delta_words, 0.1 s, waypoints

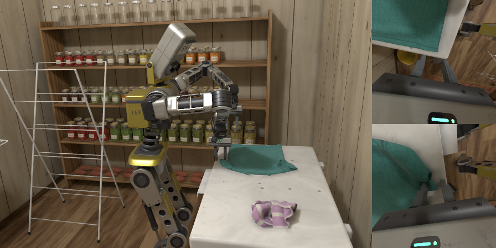R 149 666 1517, 0 100 0, -98 0 22, 33. L 237 564 1732, 0 100 -1, -98 0 22, 40. Base. Camera 1535, -1 30 95, 100 4 0

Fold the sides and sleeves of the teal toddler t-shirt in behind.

R down 4 tipnear 1 tipleft 1 L near 1 B500500500
